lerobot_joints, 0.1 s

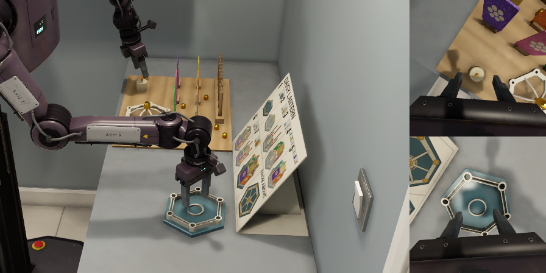R joints 24 -6 -14 67 10 -91 40, 562 -103 64, 0 0 -100, -57 -82 0, 62. L joints 63 109 -113 118 -30 -23 128, 245 501 92, 20 16 -97, 64 -77 0, 62. Torso joints 849. Base. Camera 768 -1345 1123, -12 82 -57, 98 18 4
{"right_j1.pos": 24.0, "right_j2.pos": -6.1, "right_j3.pos": -14.3, "right_j4.pos": 66.7, "right_j5.pos": 10.2, "right_j6.pos": -91.1, "right_j7.pos": 40.2, "right_grip.pos": 56, "left_j1.pos": 62.8, "left_j2.pos": 108.5, "left_j3.pos": -113.1, "left_j4.pos": 118.0, "left_j5.pos": -29.5, "left_j6.pos": -22.5, "left_j7.pos": 127.7, "left_grip.pos": 56, "t1.pos": 849.1, "forward.pos": 0.0, "left.pos": 0.0, "turn_left.pos": 0.0}

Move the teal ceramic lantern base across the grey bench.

{"right_j1.pos": 24.2, "right_j2.pos": -6.8, "right_j3.pos": -13.2, "right_j4.pos": 63.3, "right_j5.pos": 10.1, "right_j6.pos": -88.2, "right_j7.pos": 40.1, "right_grip.pos": 56, "left_j1.pos": 62.8, "left_j2.pos": 108.5, "left_j3.pos": -113.1, "left_j4.pos": 118.0, "left_j5.pos": -29.5, "left_j6.pos": -22.5, "left_j7.pos": 127.7, "left_grip.pos": 56, "t1.pos": 849.1, "forward.pos": 0.0, "left.pos": 0.0, "turn_left.pos": 0.0}
